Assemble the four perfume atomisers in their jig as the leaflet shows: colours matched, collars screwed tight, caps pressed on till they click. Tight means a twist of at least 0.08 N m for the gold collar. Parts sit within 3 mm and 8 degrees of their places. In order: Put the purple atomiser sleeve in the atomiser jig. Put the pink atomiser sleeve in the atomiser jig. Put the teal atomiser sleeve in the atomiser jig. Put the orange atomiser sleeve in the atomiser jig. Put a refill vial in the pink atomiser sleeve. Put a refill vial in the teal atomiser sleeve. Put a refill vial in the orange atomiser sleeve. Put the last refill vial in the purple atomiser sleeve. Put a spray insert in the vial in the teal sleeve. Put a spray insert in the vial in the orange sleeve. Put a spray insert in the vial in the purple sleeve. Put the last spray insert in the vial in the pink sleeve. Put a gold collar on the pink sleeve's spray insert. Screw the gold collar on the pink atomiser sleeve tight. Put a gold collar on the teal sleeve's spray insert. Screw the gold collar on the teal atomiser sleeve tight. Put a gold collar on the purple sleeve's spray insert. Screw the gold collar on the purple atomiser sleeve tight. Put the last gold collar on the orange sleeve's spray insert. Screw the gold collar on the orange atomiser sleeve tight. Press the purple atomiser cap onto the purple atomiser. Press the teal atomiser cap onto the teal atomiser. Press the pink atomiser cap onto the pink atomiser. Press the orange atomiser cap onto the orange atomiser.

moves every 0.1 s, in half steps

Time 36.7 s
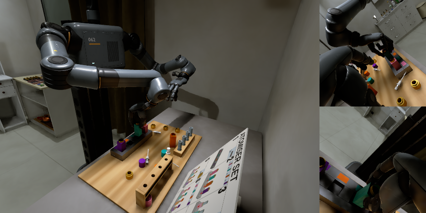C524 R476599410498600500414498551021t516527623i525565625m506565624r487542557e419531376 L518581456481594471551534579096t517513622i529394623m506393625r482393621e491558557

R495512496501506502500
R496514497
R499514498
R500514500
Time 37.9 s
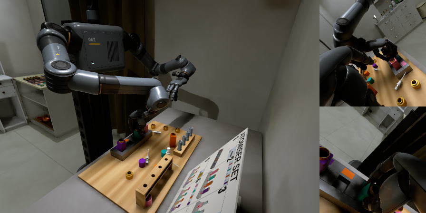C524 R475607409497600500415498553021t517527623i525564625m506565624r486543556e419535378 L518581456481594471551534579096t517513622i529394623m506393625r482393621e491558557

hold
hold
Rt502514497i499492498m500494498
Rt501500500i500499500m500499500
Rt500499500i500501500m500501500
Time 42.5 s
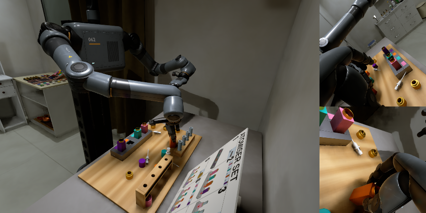C524 R518610404520598500493501600022t516526623i525564625m506565625r487540565e430537388 L518581456481594471551534579096t517513622i529394623m506393625r482393621e491558557

Rr500500497
Ri499484495r500500497
Rt504528490m500487494r500500497
Rr500500497
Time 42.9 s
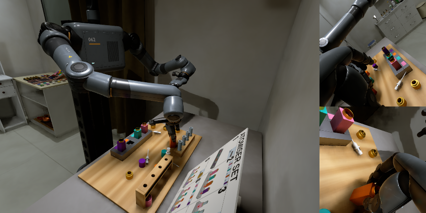C524 R518610404520598500493501600021t516527623i525563625m506565624r487540561e430537388 L518581456481594471551534579096t517513622i529394623m506393625r482393621e491558557

R500496500
R496486500500496500500r500501497
R487474498500492500500
R468466495500482500500
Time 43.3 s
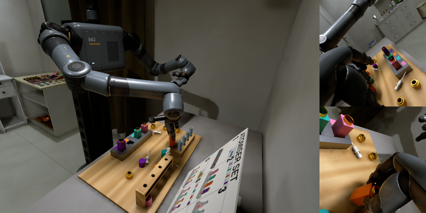C524 R516607404520598501488501599021t516527623i525564625m506565624r487541558e429537387 L518581456481594471551534579096t517513622i529394623m506393625r482393621e491558557

R445464491500470500500r500501499
R424462486501458502500
R408458486501450502500
R401460485501444502500e452478458
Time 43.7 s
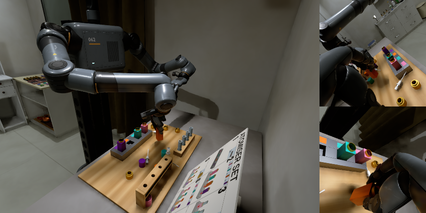C524 R499598401519598508456501590021t516527623i525564625m506565624r487542557e420534378 L518581456481594471551534579096t517513622i529394623m506393625r482393621e491558557

R398466485502442504500e452476462
R398474485502442504500e453482468
R400484484502442504500e452486474
R411500487502450504500
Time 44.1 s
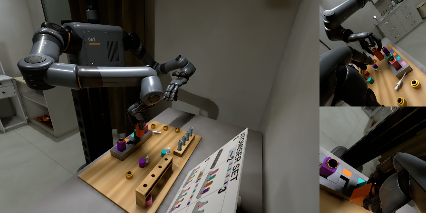C524 R477593398512598515423500564021t516527623i525564625m506565624r487542557e408530370 L518580456481594471551534579096t517513622i529394623m506393625r482393621e491558557

R431518490502462504500
R456530494501474502500
R480534497501486502500
R493522499
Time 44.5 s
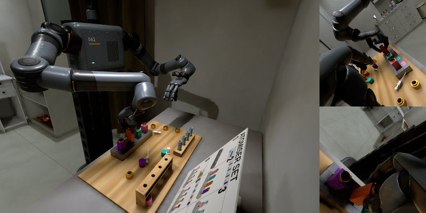C524 R468599397508598518414498550021t516527623i525564625m506565624r487542557e404532369 L518581456481594471551534579096t517513622i529394623m506393625r482393621e491558557

hold
R500500500
Rt505528490m500487495r500501499
R500502500
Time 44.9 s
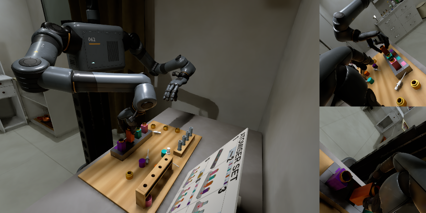C524 R468599397508598518414498550021t516527623i525564625m506565624r486543557e404532370 L517581456481594471551534579096t517513622i529394623m506393625r482393621e491558557

R498508501496504500500
R496516502494508501500
R496520502496506502500
R498520501498504501500
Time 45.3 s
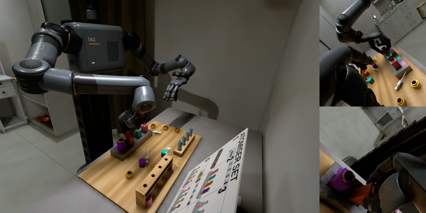C524 R468603398508599515416499554021t517527623i525564625m506565624r486543556e403533370 L518581456481594471551534579096t517513622i529394623m506393625r482393621e491558557

R500512500
hold
hold
hold
R500514500
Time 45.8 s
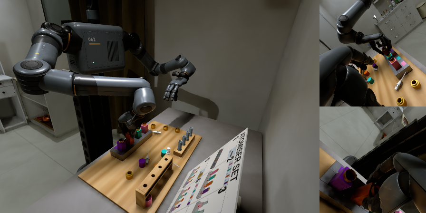C524 R468604398508599515416499554021t517527623i525564625m506565624r486543556e404534370 L518581456481594471551534579096t517513622i529394623m506393625r482393621e491558557

R500526500
R500520500
R500506500
hold
hold
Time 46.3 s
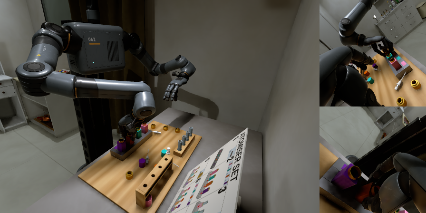C524 R468608398508599515416499554021t517527623i525564625m506565624r486543556e404536371 L518581456481594471551534579096t517513622i529394623m506393625r482393621e491558557

Rt502514496i499491497m500493497
Rt501500500i500499500m500499500
Rt500499500i500501500m500501500
Rt500499500i500502500m500502500
Rt500499500i500502500m500503500
Rt500498500i500503500m500503500
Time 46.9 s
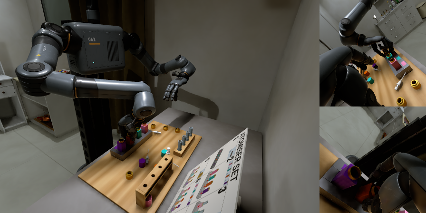C524 R468608398508599515416499554026t517524623i525566625m506567625r486543556e404536371 L518581456481594471551534579096t517513622i529394623m506393625r482393621e491558557

Rt500495500i501507500m500506500r500498504
Rt500497500m500504500r500497506
Rt500499500m500503500r500497507
Ri500501500r500499506
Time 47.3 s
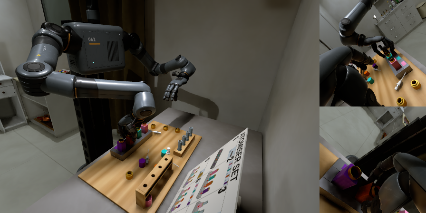C524 R468608398508599515416499554035t517520623i526573625m506572625r487540562e404536371 L518581456481594471551534579096t517513622i529394623m506393625r482393621e491558557

Rr500500504
hold
R500488500r500500501
R500468500r500500501
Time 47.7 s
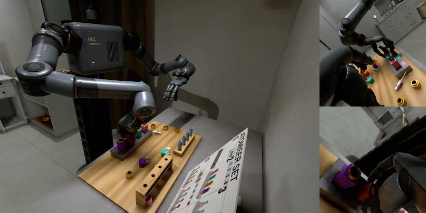C524 R468607398508599515416499554035t517521623i526573625m506572625r487540566e404535371 L518581456481594471551534579096t517513622i529394623m506393625r482393621e491558557

R502456499500502500500
R507454501500508500500e499478489
R520462498498524501500t500501500i500498500e502480492
R541472496497546504500t501507499i500495499m500497499r500500499
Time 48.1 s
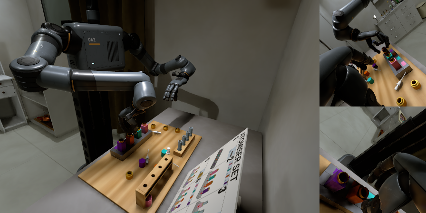C524 R470598397509599513421500561035t517521623i526572625m506572625r487540567e403531369 L517581456481594471551534579096t517513622i529394623m506393625r482393621e491558557

R557484496497564504500t500502500i500497499m500498500r500500501
R566492496497574504500t500504499i500496499m500498499r500501500
R570496494497580504500t501511498i499494499m500495499r500501498
R574500494497582504500t500501500i500501500m500499500r500500499
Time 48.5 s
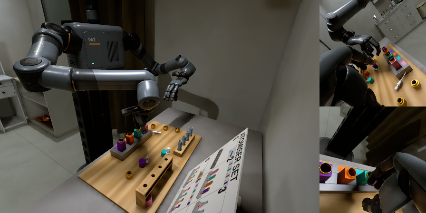C524 R484595396511599504464500593024t517527623i525567624m506569624r487541566e406532370 L518581456481594471551534579096t517513622i529394623m506393625r482393621e491558557

R574504494498582505500t500506499i500498500m500497500r500500499e507504505
R573506492498582505500t499494502i500503501m500501501r500499502e506502503
R574506494500584504500e506504503
R574508494502582504500t500495501r500500501
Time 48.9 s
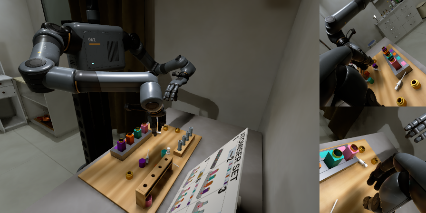C524 R500597394506600497526501597025t517527624i525568625m506568624r487540567e408533371 L518581456481594471551534579096t517513622i529394623m506393625r482393621e491558557

R573510492502582504500
R573510492502582504500
R572510495504578503500
R567510493503574501500
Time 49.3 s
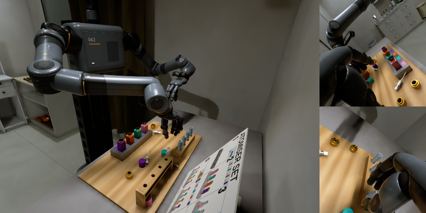C524 R516599392500600497576502565027t517525624i525568625m506568624r487540567e412534374 L518581456481594471551534579096t517513622i529394623m506393625r482393621e491558557

R554510495503562501500
R538508498502544499500
R521506497499526498500
R509502500499510498500
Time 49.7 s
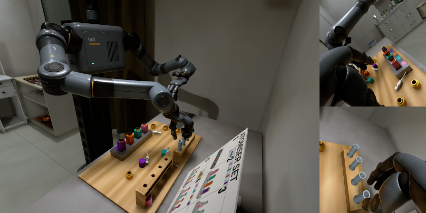C524 R525600391499600499594502534027t517525624i525568625m506568624r487540567e416536377 L518581456481594471551534579096t517513622i529394623m506393625r482393621e491558557

hold
hold
hold
hold
R500512500
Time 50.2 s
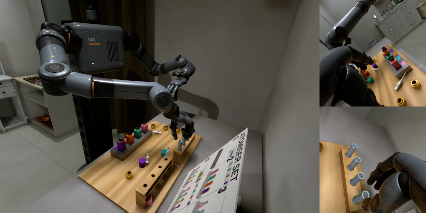C524 R525600391499600499594501533027t517525624i525568625m506568624r487540567e416537377 L518581456481594471551534579096t517513622i529394623m506393625r482393621e491558557

R500526500
R500530500
R500526500
hold
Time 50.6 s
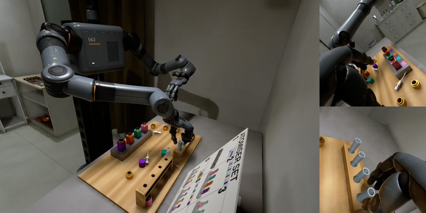C524 R525606391499600499594501534027t517525624i525568625m506568624r487540567e417539379 L518581456481594471551534579096t517513622i529394623m506393625r482393621e491558557

R498504501
R500500500
Rt500506500i499495500m500495500
R500500500
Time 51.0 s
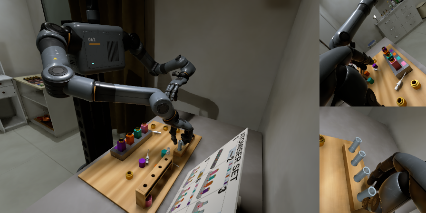C524 R525607391499600499594501533022t517528624i525566625m506566625r487540567e417539379 L518581456481594471551534579096t517513622i529394623m506393625r482393621e491558557

Ri499494500m500495500
Rt500504500i499494500m500495500
Rt500504500i499494500m500495500
Rt500504500i499494500m500495500
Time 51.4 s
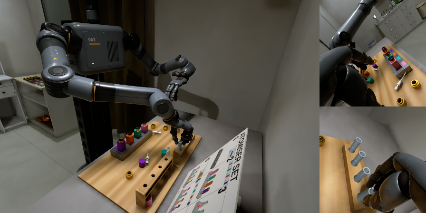C524 R525607391499600499594501533012t517532624i525560625m506561625r487540567e417539379 L518581456481594471551534579096t517513622i529394623m506393625r482393621e491558557

Rt500499500i500499499m500495500
Rt500506498i500495498m500498499
Rt502518494i499491496m500494496r500500498
Rt503527490i499487496m500491495r500500497
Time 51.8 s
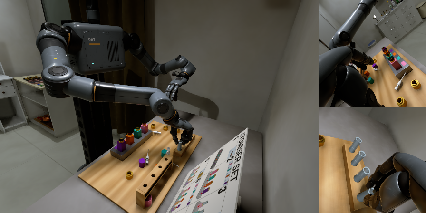C524 R525607391499600499594501533009t517533623i525558625m506558624r487540566e417539379 L518581456481594471551534579096t517513622i529394623m506393625r482393621e491558557

Rt503521493i499489497m500492496
Ri499489496r500500497
Ri499488495m500491496r500500497
Rt502521492r500500497
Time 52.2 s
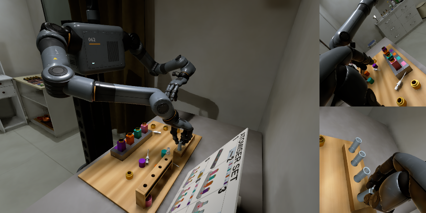C524 R525607391499600499594501533008t517533623i525558625m506558624r487540562e417539379 L518581456481594471551534579096t517513622i529394623m506393625r482393621e491558557

R500490500r500500497
R500470500t503522492e499482489
R495456503i499488495m500490495r500501497
R485458510t503522491i499487495
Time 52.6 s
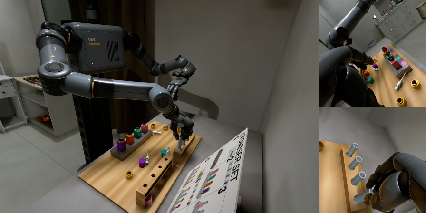C524 R525600392499600498594501533008t516534623i525558625m506558624r487541558e416536377 L518581456481594471551534579096t517513622i529394623m506393625r482393621e491558557

R465462524t503523491r500501498
R442462540501500497500t504525490i499486495m500489495r500501499
R424462553t504526489m500488494r500501499
R415464557502500499500i499485494r500501499
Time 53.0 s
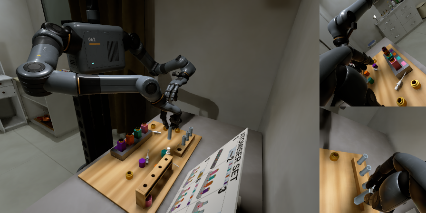C524 R514593400501600498594500533008t517534623i525558625m506558624r487542557e404536371 L518581456481594471551534579096t517513622i529394623m506393625r482393621e491558557

R413466561504500498500
R413468561i499484494
R414470560502500499500e437494489
R414474560501500497500
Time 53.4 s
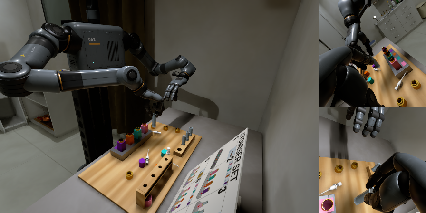C524 R493584415504600500594496533007t517535623i525558625m506558624r486543556e389536368 L518581456481594471551534579096t517513622i529394623m506393625r482393621e491558557

R426484552502498499500
R446496539
R469502523
R487504509500500500500
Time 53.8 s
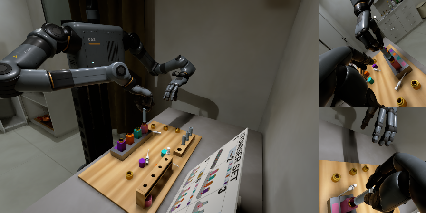C524 R483583422504600501594496533007t517535623i525558625m506558624r486543556e380537368 L517581456481594471551534579096t517513622i529394623m506393625r482393621e491558557

hold
hold
hold
R501508502503500501500
R501518502
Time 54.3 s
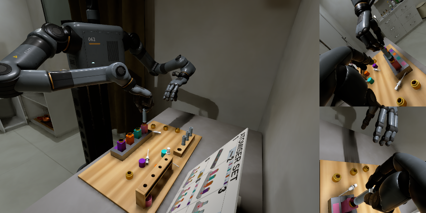C524 R483584422504600501594495533007t517535623i525558625m506558624r486543556e380537369 L518581456481594471551534579096t517513622i529394623m506393625r482393621e491558557

R500522500501500502500
R500520500
R500512500
hold
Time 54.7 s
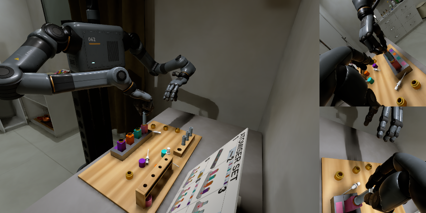C524 R482588423504600502594496533007t517535623i525558625m506558624r486543556e380539369 L518581456481594471551534579096t517513622i529394623m506393625r482393621e491558557

hold
R500514500
R500530500
R500540500
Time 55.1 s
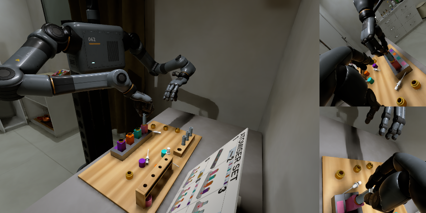C524 R483591422504600502594496533007t517535623i525558625m506558624r486543556e379540370 L518581456481594471551534579096t517513622i529394623m506393625r482393621e491558557

R498544501
R500542500
R500534500
R500518500
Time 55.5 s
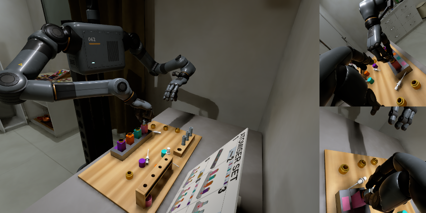C524 R483600423504600502594496533007t517535623i525558625m506558624r486543556e379544373 L518581456481594471551534579096t517513622i529394623m506393625r482393621e491558557

hold
hold
Rt501513496i499492497m500494497
Rt500499500i500499500m500499500
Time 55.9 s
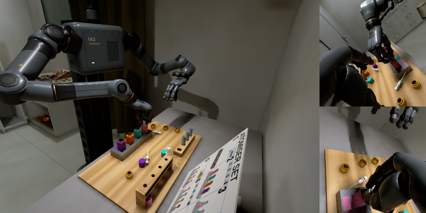C524 R483601423504600502594496533008t517534623i525559625m506558624r486543556e379545373 L518581456481594471551534579096t517513622i529394623m506393625r482393621e491558557

Ri500501500m500501500
Rt500499500i500502500m500502500
Rt500500499i500502499m500503500
Rt500499500i500503500m500504501
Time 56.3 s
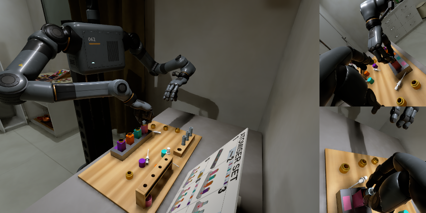C524 R482601423504600502594496533013t517531623i525561625m506560624r486543556e379545373 L518581456481594471551534579096t517513622i529394623m506393625r482393621e491558557

Rt500493500i501509500m500509501r500499504
Ri501507500m500510501r500499505
Rt500496500m500510501r500499505
Ri500501500m500505501r500499505
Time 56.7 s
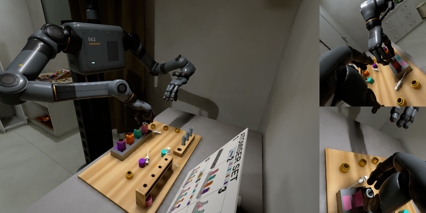C524 R482601423504600502594496533028t517525623i525568625m506571625r487541561e379545373 L518581456481594471551534579096t517513622i529394623m506393625r482393621e491558557

Rm500499500r500499505
Rm500497500r500499504
R502490499t500499501m500498500
R507476496t500499500r500500501
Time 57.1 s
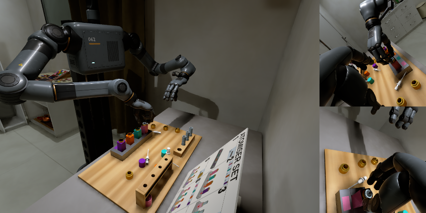C524 R483599422504600502594496533027t517525624i525569625m506569625r487540566e379545373 L518581456481594471551534579096t517513622i529394623m506393625r482393621e491558557

R527470487500504500500
R556472477501506502500
R582484467499508503500
R599496460497510504500
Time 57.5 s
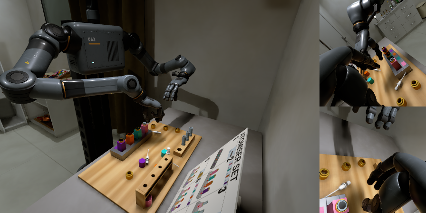C524 R496595416502600501596498528028t517525623i525568625m506569625r487540566e388543372 L517581456481594471551534579096t517513622i529394623m506393625r482393621e491558557

R602506458499510503500e585494510
R606510456498510501500e586492517
R601514456498512501500
R600516457498512501500
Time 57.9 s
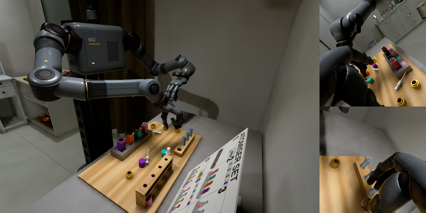C524 R519598406500600500598500521028t517524623i525568625m506569625r487540566e408541375 L518581456481594471551534579096t517513622i529394623m506393625r482393621e491558557

R585516463498510501500
R565514474497506499500
R539508483497504499500
R514504492
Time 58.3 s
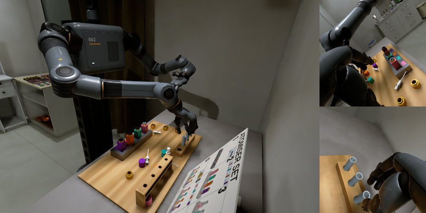C524 R531600401498600499599502517028t517524623i525568625m506569625r487540566e420540381 L518581456481594471551534579096t517513622i529394623m506393625r482393621e491558557

hold
hold
hold
R500512500
